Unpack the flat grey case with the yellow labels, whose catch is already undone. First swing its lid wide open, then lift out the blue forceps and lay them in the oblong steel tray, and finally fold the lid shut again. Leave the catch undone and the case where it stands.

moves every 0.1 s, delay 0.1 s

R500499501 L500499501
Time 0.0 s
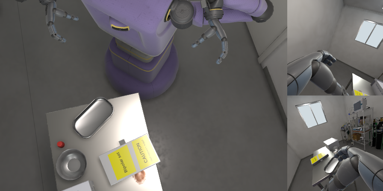C574 R435753391575556465453507412083t517489604i526592607m507592607e369783455 L562732357449549430420502560083t517511604i526408607m507408607e625755415

hold
L501499500
L501500497501501501500
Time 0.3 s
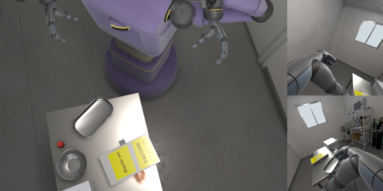C574 R435753391575556465453507412083t517489604i526592607m507592607e369783455 L562732357449549430420502560083t517511604i526408607m507408607e625755415

L500502494502502502500
L500503491502502502500e499505486
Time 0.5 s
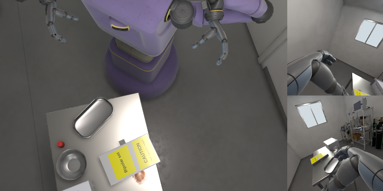C574 R435753391575556465453507412083t517489604i526592607m507592607e369783455 L563732356447550431420500561083t517511604i526408607m507408607e625756414

L499504487503503502500e499507482
L498506484504503502500e499508479
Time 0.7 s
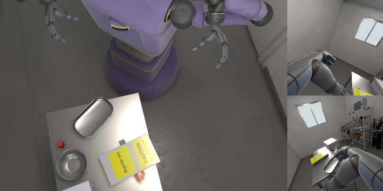C574 R435753391575556465453507412083t517489604i526592607m507592607e369783455 L562733353445550433422498562083t517511604i526408607m507408607e625757411

L497508482505504503500e498509478
L495509479505504503500e496509475
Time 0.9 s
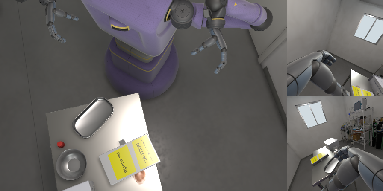C574 R435753391575556465453507412083t517489604i526592607m507592607e369783455 L562735349443551436423494564083t517511604i526408607m507408607e625759407

L493511477506505502500e494510472
L489513475506506501500e492510470
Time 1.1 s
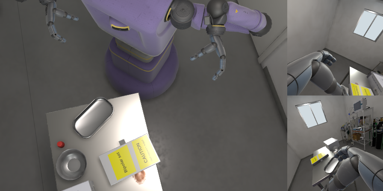C574 R435753391575556465453507412083t517489604i526592607m507592607e369783455 L560737344439553441426490566083t517511604i526408607m507408607e624761402

L485515473506506500500e490510467
L481517472507506499500e487509464
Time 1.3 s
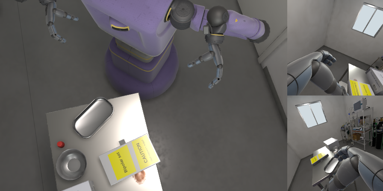C574 R435753391575556465453507412083t517489604i526592607m507592607e369783455 L557741338436555446429486569083t517511604i526408607m507408607e623764396

R500499502 L477519472507507498500e484509463
L472520473506508496500
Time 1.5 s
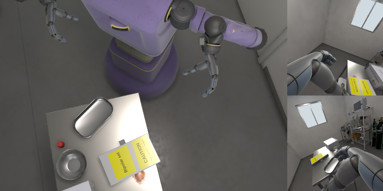C574 R435753391575556465453507412083t517489604i526592607m507592607e369783455 L553745332434559453433483572083t517511604i526408607m507408607e620765388

L468521474506508495500
L464522475506508494500e474504463
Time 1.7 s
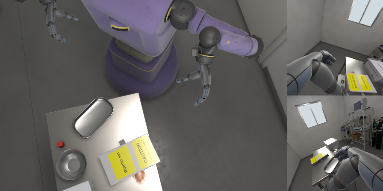C574 R435753391575556465453507412083t517489604i526592607m507592607e369783455 L546750325434563460437481575083t517511604i526408607m507408607e616767380

Re500500503 L461523477505508491500e472501464
Re499501501 L459523481504508489500e470498467
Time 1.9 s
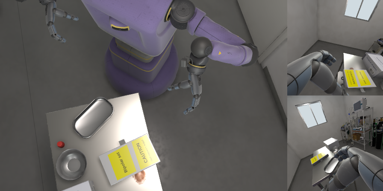C574 R435753391575556465453507412083t517489604i526592607m507592607e369783456 L538756320435569468441481578083t517511604i526408607m507408607e611768372

L456523484503508488500e467497467
L456524486502508487500e467495471
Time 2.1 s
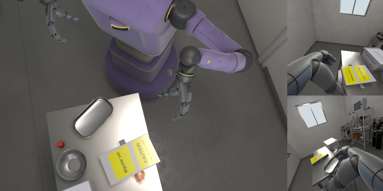C574 R435753391575556465453507412083t517489604i526592607m507592607e369782456 L529761315440575474444484581083t517511604i526408607m507408607e604768365

L458523489500508486500e466492475
L459521492499508485500e464490477
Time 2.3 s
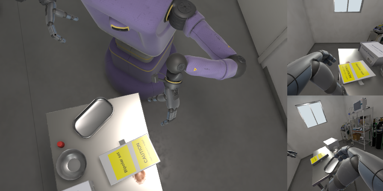C574 R435753391575556465453507412083t517489604i526592607m507592607e369782456 L519767312446582478448488584083t517511604i526408607m507408607e597766359

L461520494498507484500e464488480
L464518495496507483500e464488483
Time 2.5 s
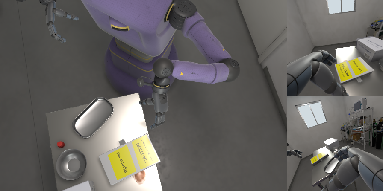C574 R435753391575556465453507412083t517489604i526592607m507592607e369782456 L510772310455587480452495588083t517511604i526408607m507408607e589764354

L468516496495506483500e465488486
L472515496494506484500e467489489
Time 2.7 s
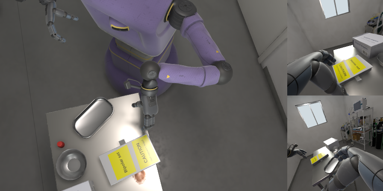C574 R435753391575556465453507412083t517489604i526592607m507592607e369782456 L503776309466592479456504590083t517511604i526408607m507408607e581761350

L475512497493505484500e470487492
L479509497493504485500e470487494
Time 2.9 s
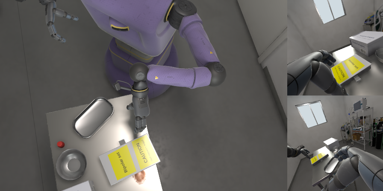C574 R435753391575556465453507412083t517489604i526592607m507592607e369782456 L497780307477594476461514591083t517511604i526408607m507408607e574759348

L482507497493504486500e472487496
L485505497493503487500e475488497
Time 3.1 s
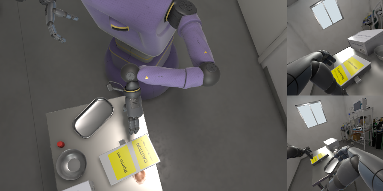C574 R435753391575556465453507412083t517489604i526592607m507592607e369782456 L493782306488595472466523591083t517511604i526408607m507408607e568756346

L488503497493503488500e477490499
L491502498494502489500e481491500
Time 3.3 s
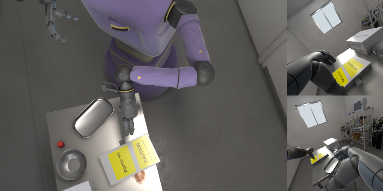C574 R435753391575556465453507412083t517489604i526592607m507592607e369782456 L490783305496594467471531591083t517511604i526408607m507408607e562753346

L493501498494502491500e483490501
L494500498495502493500
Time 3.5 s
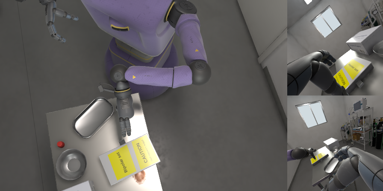C574 R435753391575556465453507412083t517489604i526592607m507592607e369782456 L488784304504593463475537589083t517511604i526408607m507408607e558750346

L496498499496501495500
L498499500497500496500
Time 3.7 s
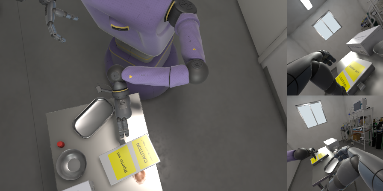C574 R435753391575556465453507412083t517489604i526592607m507592607e369782456 L487783304508591459478542588083t517511604i526408607m507408607e555749346

L499499500
hold
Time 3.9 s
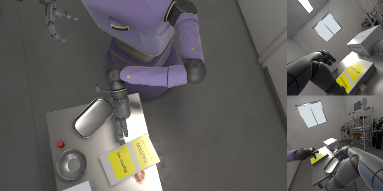C574 R435753391575556465453507412083t517489604i526592607m507592607e369782456 L487783303510590457479544587083t517511604i526408607m507408607e554748346

hold
hold
hold
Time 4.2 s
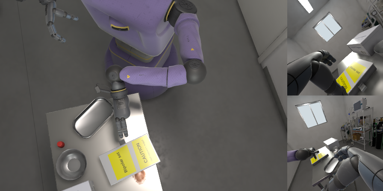C574 R435753391575556465453507412083t517489604i526592607m507592607e369782456 L487784303510590457479544587083t517511604i526408607m507408607e554748346

L500498501
L501497502
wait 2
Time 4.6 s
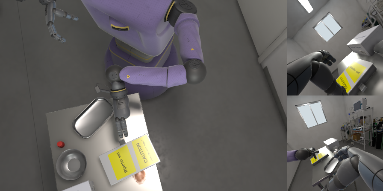C574 R435753391575556465453507412083t517489604i526592607m507592607e369782456 L487783303510590457479544587083t517511604i526408607m507408607e554748346

L501500500t500499500i500501500m500501500
L503507498499501499500t500489501i500512500m500512500e501500500
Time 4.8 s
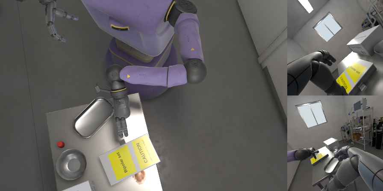C574 R435753391575556465453507412083t517489604i526592607m507592607e369782456 L487783303510590457479544587083t517511604i526408607m507408607e554748346

L507516494497500499500
L510526489496500499500t500485501i500511500m500511500
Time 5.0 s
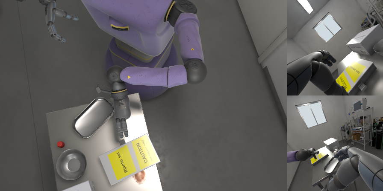C574 R435753391575556465453507412083t517489604i526592607m507592607e369782456 L488786302511589456480545587076t517505605i526414607m507414607e554748346

L512535486495500499500t500487500i500511500m500511500
L514539485494500499500t500487500i500512500m500512500
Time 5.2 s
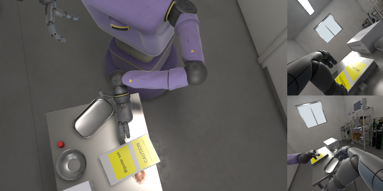C574 R435753391575556465453507412083t517489604i526592607m507592607e369782456 L490792299511588453480548585062t517498606i526420607m507420607e555751345

L514539485494500499500t500494500i500512500m500512500e501519496
L511536488496500499500t500495500i500505500m500505500
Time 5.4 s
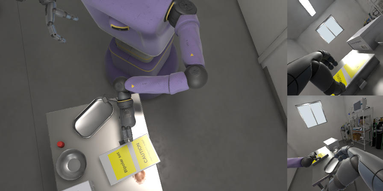C574 R435753391575556465453507412083t517489604i526592607m507592607e369782456 L493801296512585449481552583046t517490606i526428607m507428607e556756344

L506530492497500500500t500497500i500505500m500505500
L505521492t500497500
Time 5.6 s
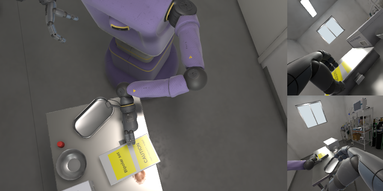C574 R435753391575556465453507412083t517489604i526592607m507592607e369782456 L495809293513584447481555582041t517488606i526432607m507432607e556760344

L505513491499500500500i500504499
L506506492t501486498i500511497m500506499
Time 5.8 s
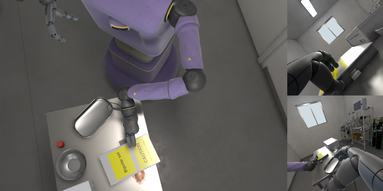C574 R435753391575556465453507412083t517489604i526592607m507592607e369782456 L496813290513583446481556581037t517487606i526434607m507434607e556763343

L505502493t500499500i500500499m500500499
Li500498500m500498500
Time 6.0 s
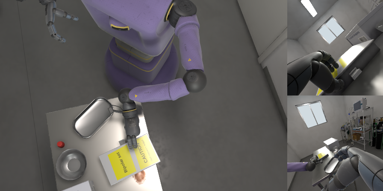C574 R435753391575556465453507412083t517489604i526592607m507592607e369782456 L497815289513583446481556581027t517481605i526438606m507438606e557764343

L501499499
hold
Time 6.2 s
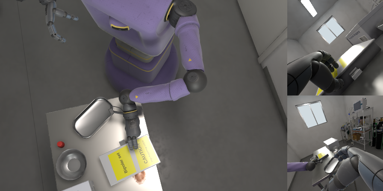C574 R435753391575556465453507412083t517489604i526592607m507592607e369782456 L497815288513583446481556581032t517483605i526436606m507436606e557764343

hold
L501492501
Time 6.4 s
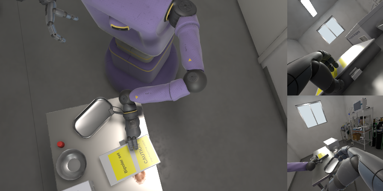C574 R435753391575556465453507412083t517489604i526592607m507592607e369782456 L497815288513583446481556581035t517485606i526435606m507435606e557764343

L501487499500499500500
L502483496
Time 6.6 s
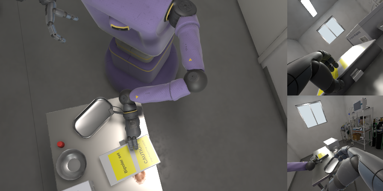C574 R435753391575556465453507412083t517489604i526592607m507592607e369782456 L497813288513583446481556581035t517485606i526435606m507435606e558764343

L504480493501500500500e501490501
L506474489503500500500e507485503
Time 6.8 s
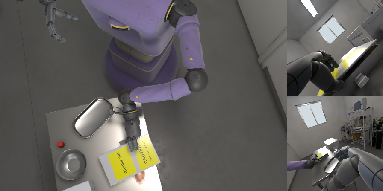C574 R435753391575556465453507412083t517489604i526592607m507592607e369782456 L498810286513583446480556581035t517485606i526435606m507435606e558763343

L508468484504500501500
L510462479504500501500
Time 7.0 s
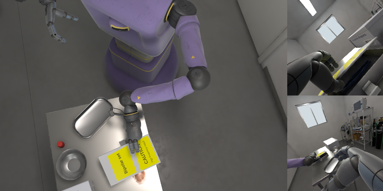C574 R435753391575556465453507412083t517489604i526592607m507592607e369782456 L499804283513585448480553582035t517485606i526435606m507435606e560760344

L513463475504500500500
L515465470504500501500
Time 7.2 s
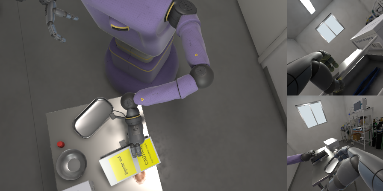C574 R435753391575556465453507412083t517489604i526592607m507592607e369782456 L502796278512586451480550584035t517485606i526434606m507434606e562757345

L516469467503500501500e499490501
L518477464503500501500
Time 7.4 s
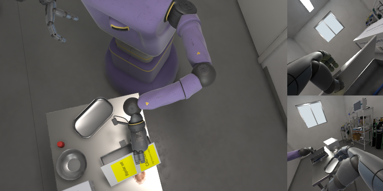C574 R435753391575556465453507412083t517489604i526592607m507592607e369782456 L505789271512588454479547586035t517485606i526434606m507434606e564755346

L518483462503500501500
L519492462503500501500
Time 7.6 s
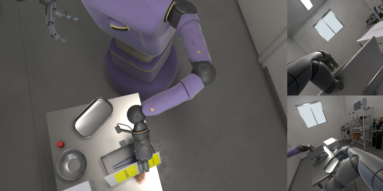C574 R435753391575556465453507412083t517489604i526592607m507592607e369782456 L509785263511589457479545587035t517485606i526434606m507434606e563753346

L518498465503500500500
L515502472502500500500
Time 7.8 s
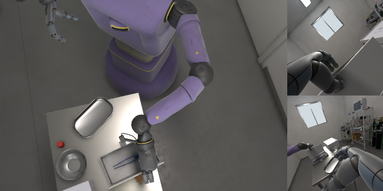C574 R435753391575556465453507412083t517489604i526592607m507592607e369782456 L513784255510591459478542588035t517485606i526434606m507434606e561754345

L510502480
L506501490500500500500
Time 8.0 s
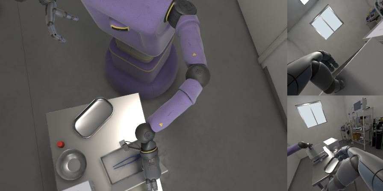C574 R435753391575556465453507412083t517489604i526592607m507592607e369782456 L516784249510591460479541589035t517485606i526434606m507434606e558755345

hold
hold
